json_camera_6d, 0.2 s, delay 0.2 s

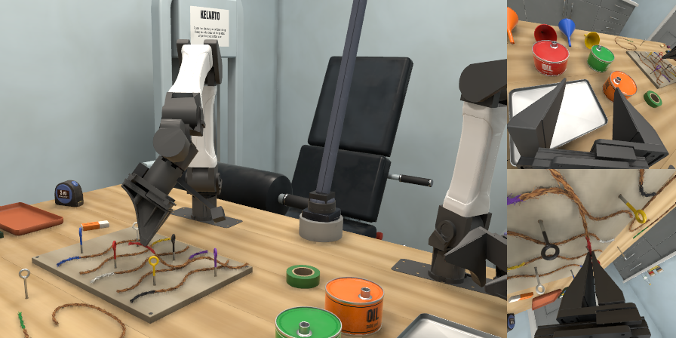R -200 132 947, -56 82 -12, 4 -12 -99, 3. L 301 140 700, -91 35 -24, -36 -36 86, 75. Camera 1208, 1 -98 -22
{"right": {"position": [-0.200, 0.132, 0.947], "rotation": [0.829, 0.558, -0.037, 0.035, -0.118, -0.992], "gripper": 0.003}, "left": {"position": [0.301, 0.140, 0.700], "rotation": [-0.218, -0.866, -0.450, -0.362, -0.357, 0.861], "gripper": 0.075}}

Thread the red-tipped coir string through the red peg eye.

{"right": {"position": [-0.201, 0.134, 0.947], "rotation": [0.827, 0.561, -0.038, 0.034, -0.117, -0.993], "gripper": 0.000}, "left": {"position": [0.301, 0.140, 0.700], "rotation": [-0.218, -0.866, -0.450, -0.362, -0.357, 0.861], "gripper": 0.075}}
